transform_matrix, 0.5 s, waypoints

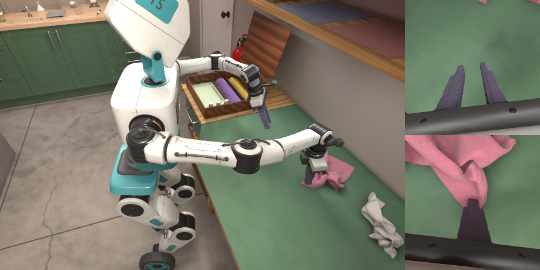R 660 -182 15, 13 0 -99, -4 -100 -1, 0. L 540 80 111, 40 -14 -91, -32 -95 0, 31. Base. Camera 214 -790 812, 2 75 -66, 100 -4 -1
right matrix: 0.991 -0.039 0.129 0.660 -0.040 -0.999 0.004 -0.182 0.129 -0.009 -0.992 0.015; gripper: 0.000
left matrix: 0.860 -0.319 0.400 0.540 -0.287 -0.948 -0.138 0.080 0.423 0.004 -0.906 0.111; gripper: 0.031
base: 0.000 0.000 0.000

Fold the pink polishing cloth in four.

right matrix: 0.999 -0.041 0.012 0.628 -0.041 -0.999 0.001 -0.208 0.012 -0.002 -1.000 0.009
left matrix: 0.860 -0.319 0.399 0.541 -0.288 -0.948 -0.137 0.080 0.422 0.003 -0.907 0.111
